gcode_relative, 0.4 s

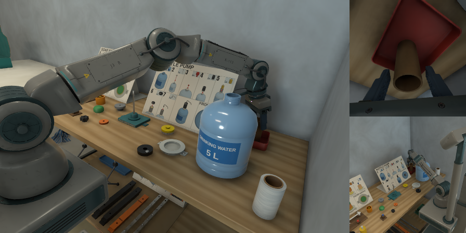R 723 -372 89, 20 -23 -95, 74 68 0, 60. Base. Camera -71 -474 429, 76 49 -42, 56 -83 5

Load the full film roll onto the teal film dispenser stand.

G91 G1 X-4.4 Y4.1 Z18.5 A0.0 B0.0 C0.0 S87.7
